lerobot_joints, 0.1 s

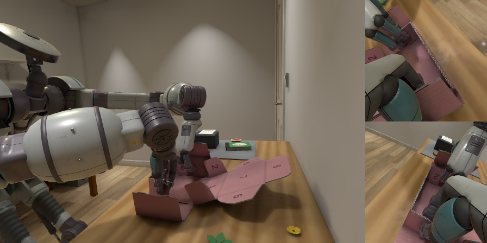R joints 106 43 -72 85 112 -78 -46, 749 -135 52, -20 2 -98, 5 100 1, 0, tips 23 50 152, 29 67 154, 6 68 154. L joints 114 29 -80 84 90 -87 -38, 777 63 58, 1 42 -91, 4 91 42, 41, tips 21 -10 153, 30 -69 155, 6 -73 154. Torso joints 365. Base. Camera 1033 -727 351, -32 93 -16, 95 32 -6
{"right_j1.pos": 106.0, "right_j2.pos": 42.6, "right_j3.pos": -71.7, "right_j4.pos": 84.8, "right_j5.pos": 112.5, "right_j6.pos": -77.8, "right_j7.pos": -45.6, "right_grip.pos": 0, "right_thumb_x.pos": 22.8, "right_thumb_y.pos": 50.0, "right_thumb_z.pos": 152.4, "right_index_x.pos": 29.1, "right_index_y.pos": 67.4, "right_index_z.pos": 154.0, "right_middle_x.pos": 6.3, "right_middle_y.pos": 67.6, "right_middle_z.pos": 154.0, "left_j1.pos": 114.4, "left_j2.pos": 28.8, "left_j3.pos": -79.6, "left_j4.pos": 84.3, "left_j5.pos": 90.3, "left_j6.pos": -86.5, "left_j7.pos": -37.7, "left_grip.pos": 34, "left_thumb_x.pos": 21.0, "left_thumb_y.pos": -9.8, "left_thumb_z.pos": 153.2, "left_index_x.pos": 30.0, "left_index_y.pos": -69.3, "left_index_z.pos": 154.9, "left_middle_x.pos": 6.2, "left_middle_y.pos": -72.8, "left_middle_z.pos": 154.3, "t1.pos": 364.8, "forward.pos": 0.0, "left.pos": 0.0, "turn_left.pos": 0.0}

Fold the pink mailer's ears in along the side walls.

{"right_j1.pos": 105.6, "right_j2.pos": 42.5, "right_j3.pos": -71.9, "right_j4.pos": 84.5, "right_j5.pos": 112.0, "right_j6.pos": -77.4, "right_j7.pos": -45.9, "right_grip.pos": 0, "right_thumb_x.pos": 24.1, "right_thumb_y.pos": 70.8, "right_thumb_z.pos": 144.3, "right_index_x.pos": 28.9, "right_index_y.pos": 53.7, "right_index_z.pos": 148.5, "right_middle_x.pos": 6.2, "right_middle_y.pos": 61.0, "right_middle_z.pos": 150.7, "left_j1.pos": 114.4, "left_j2.pos": 28.7, "left_j3.pos": -79.6, "left_j4.pos": 83.9, "left_j5.pos": 90.4, "left_j6.pos": -86.6, "left_j7.pos": -38.0, "left_grip.pos": 31, "left_thumb_x.pos": 21.0, "left_thumb_y.pos": -10.3, "left_thumb_z.pos": 153.2, "left_index_x.pos": 30.0, "left_index_y.pos": -66.9, "left_index_z.pos": 154.4, "left_middle_x.pos": 6.2, "left_middle_y.pos": -67.8, "left_middle_z.pos": 154.3, "t1.pos": 364.5, "forward.pos": -0.1, "left.pos": 0.1, "turn_left.pos": 0.0}
